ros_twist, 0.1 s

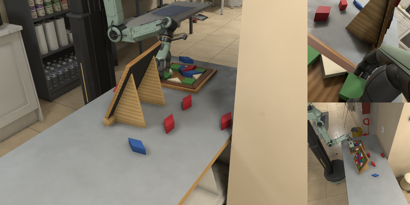R 460 -78 45, 2 2 -100, 6 -100 -1, 54, tips 19 18 149, 31 90 150, 8 91 149, -14 49 76. Base. Camera 1323 -1398 755, -51 71 -49, 83 56 -5

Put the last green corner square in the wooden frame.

twist: {linear: {x: -0.005, y: 0.004, z: 0.101}, angular: {x: 0.01, y: -0.54, z: 0.08}}
gripper: {position: 0.039}
thumb: {thumb_x: 0.000, thumb_y: 0.000, thumb_z: 0.000}
index: {index_x: 0.000, index_y: 0.000, index_z: 0.000}
middle: {middle_x: 0.000, middle_y: 0.000, middle_z: 0.000}
ring: {ring_x: 0.000, ring_y: 0.000, ring_z: -0.016}
cmd_vel: {linear: {x: 0.000, y: 0.000}, angular: {z: 0.00}}
